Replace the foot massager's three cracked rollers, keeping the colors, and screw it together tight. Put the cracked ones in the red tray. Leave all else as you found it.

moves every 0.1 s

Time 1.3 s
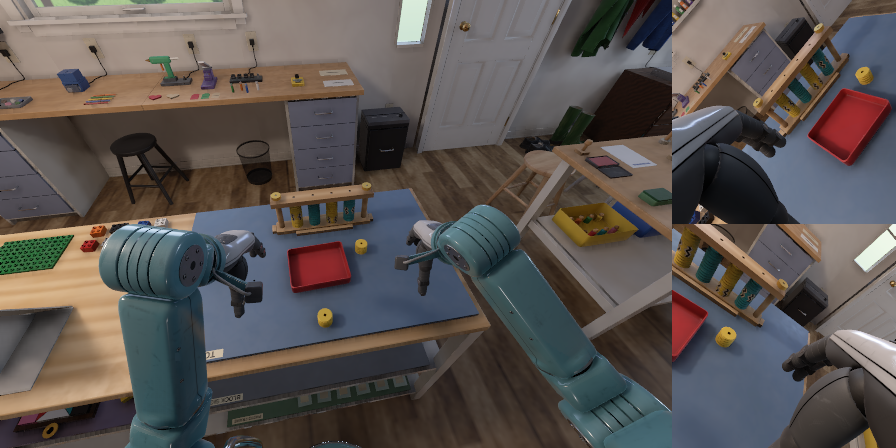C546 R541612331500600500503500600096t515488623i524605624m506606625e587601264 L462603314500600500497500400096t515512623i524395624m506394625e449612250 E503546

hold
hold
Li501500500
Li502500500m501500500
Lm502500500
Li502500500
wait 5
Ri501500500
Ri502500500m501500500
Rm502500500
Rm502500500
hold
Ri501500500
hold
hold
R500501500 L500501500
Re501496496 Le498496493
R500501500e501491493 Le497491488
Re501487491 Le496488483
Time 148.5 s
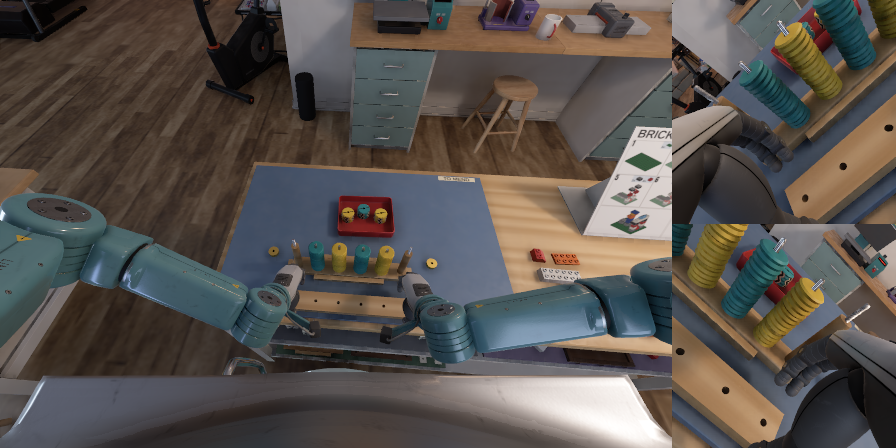C556 R540656301500600500505500600057t515510624i524583625m507583625e606578278 L476656304500600500494500400058t515490624i524417625m507417625e412572290 E500556

hold
hold
hold
hold
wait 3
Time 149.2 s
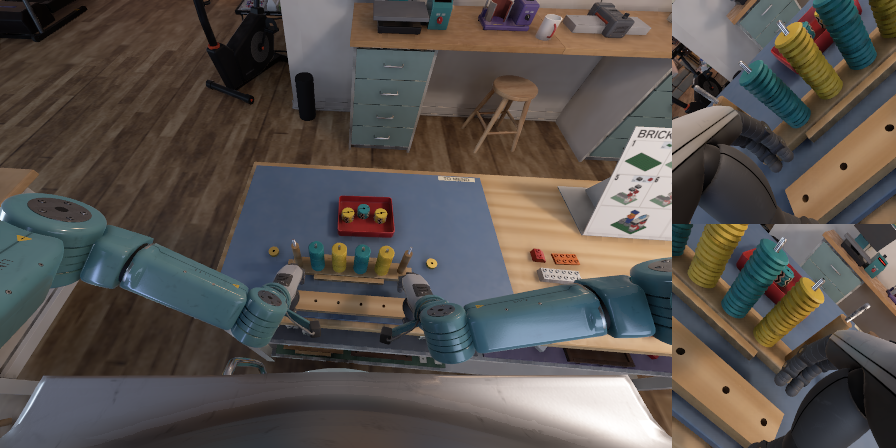C556 R540656301500600500505500600057t515510624i524583625m507583625e606578278 L476656304500600500494500400058t515490624i524417625m507417625e412572291 E500556

R501507501 L500507500
R501514501t500503500i500497500m500497500 L500514499t500497500i500503500m500502500
R500517501t500509500i500491500m500492500 L500517499500499500500t500491500i500508500m500508500
R500515500500499500500t500502500i500499500m500499500e495504501 L501515499t500499500i500501500m500501500
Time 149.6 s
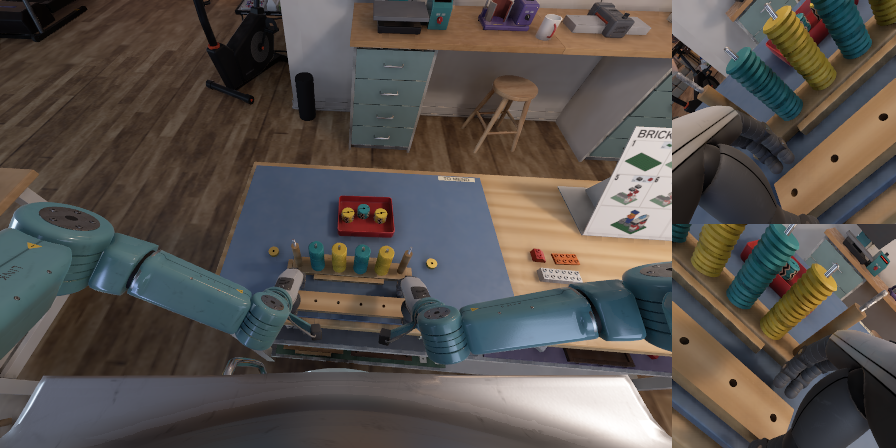C556 R540661301500600500505500600052t515513624i524580625m507580625e605580278 L476661304500600500495500400053t515487624i524420625m507419625e413575289 E500556

R500510500t500506500i500498500m500498500 L501510500t500495500i500502500m500502500
Rt500502500i500497500m500497500 Lt500499500i500502500m500502500
R500502500t500504500 L500501500t500496500i500505500m500505500
Rt500499500i500495500m500495500 Lt500496500i500505500
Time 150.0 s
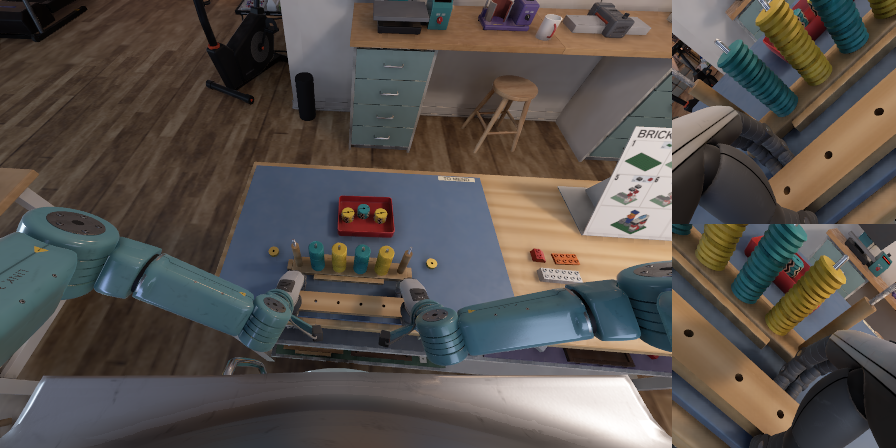C556 R541664301500600500504500600044t515517625i524576625m507576625e604581278 L477663304500600500495500400045t515483625i524424625m507424625e414576289 E500556

Rt500501500i500500501m499500500 Lt500496500i500505500m500501500
Rt500507499i500498500m500498499 Lt500497500i500501500
Rt501513498i500497499m500497499 Lt501492499i500503500m499503500
Rt501514498i499494499m500495499 Lt501487498i500505499m499506499
Li499506499
Rt501513498i499492499m500493499 L499501500t501486497i499508498m500508498
Li499508499
hold
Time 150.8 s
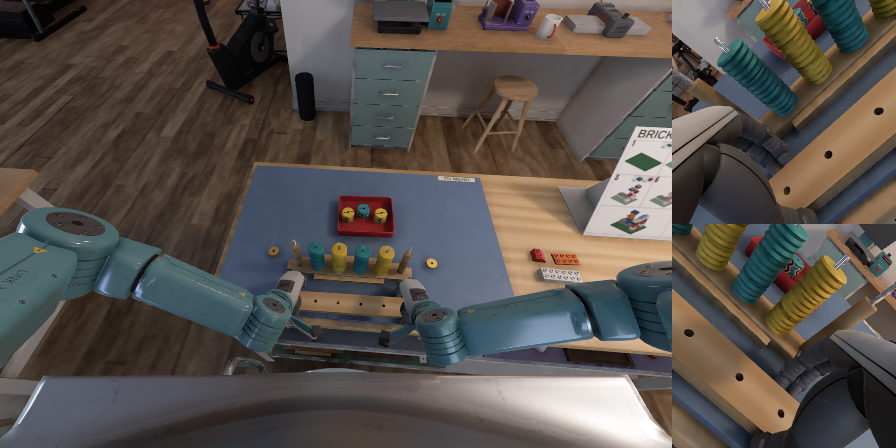C556 R540664301500600500504500600041t515519624i524575626m507575625e604581278 L476664304500600500495500400041t515481624i524425625m506425625e414576288 E500556

hold
R500488500 L500489500e499492505
R500475500 L500476500e495485507
R500462500 L500461501e491479508
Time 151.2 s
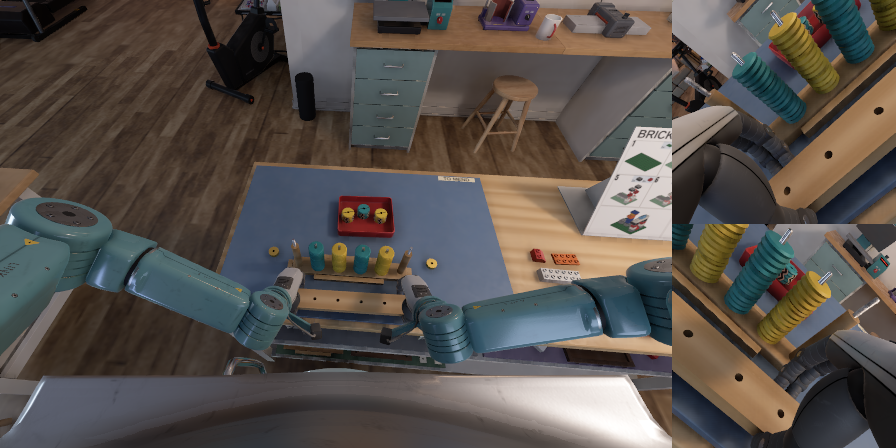C556 R540659301500600500504500600041t515519624i524575626m507575625e605579278 L476659304500600500495500400041t515481624i524425626m506425625e413573290 E500556

R499453500 L499452500e488476509
R499447500500501500500 L498448500e488473509
R499447500 L499447501e489472508
R499447501 L499447502500501501500e491470508
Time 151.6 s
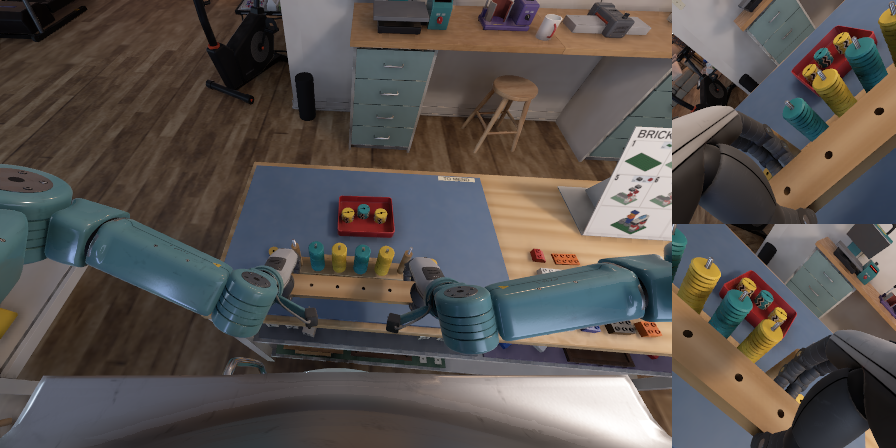C556 R540635301500600500505500600041t515519624i524575626m507575625e610571281 L476635304500600500495500400041t515482624i524425626m507425625e408562293 E500556

R499449504 L499449505e492469507
R500456515 L500456516e493470506
R501465527 L501465528e493472504
R503477539 L502476539e496477503
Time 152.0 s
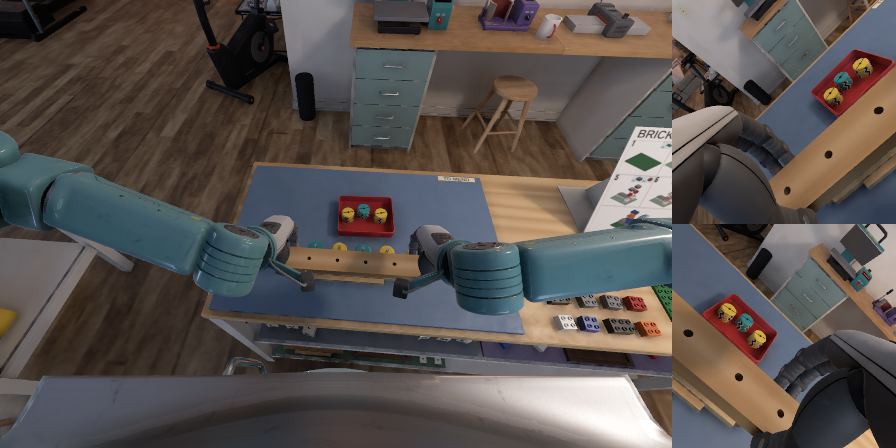C556 R540619307500600500505500600041t516519624i524575626m507575625e612562285 L476619311500600500494500400041t516482624i524425626m507425625e405550296 E500556

R503485546 L503485545t499486498e499481503
R503491540 L503491540e501487503
R502493529 L502494529e502490503
R502497515 L501497515e500497501
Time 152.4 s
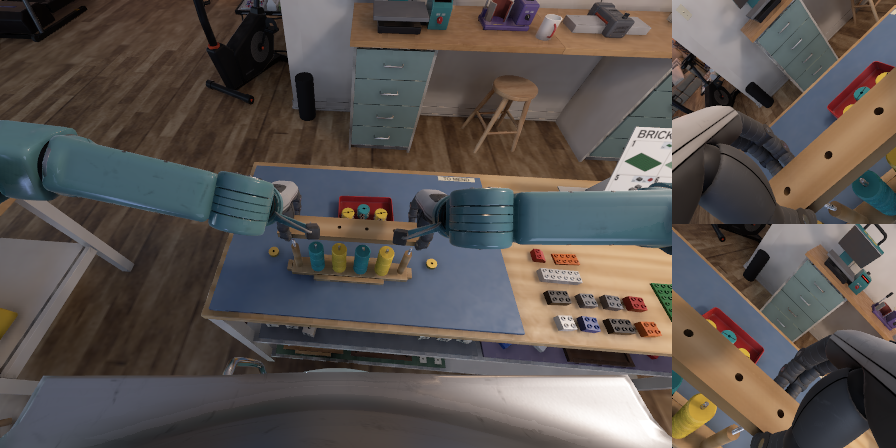C556 R540614323500600499505501600041t516519624i524575626m507575625e611556288 L477614327500600500494500400041t515482624i524425626m507425625e405544297 E500556

hold
hold
hold
R500512500 L500512500
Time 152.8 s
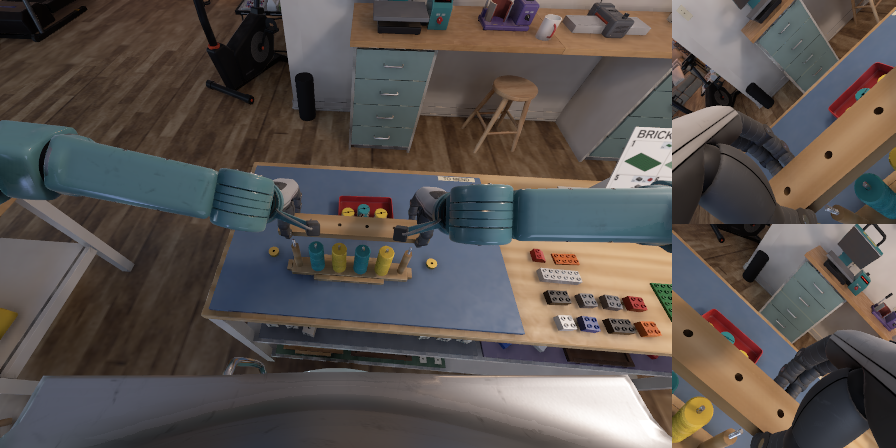C556 R541614325500600500505500600041t516519624i524575626m507575625e612555288 L477614328500600500494500400041t515482624i524425626m507425625e405544297 E500556

R500524501 L500524501
R500532501 L500532501e505517500
R500533500 L500534501e506516500
R500528500 L500528500
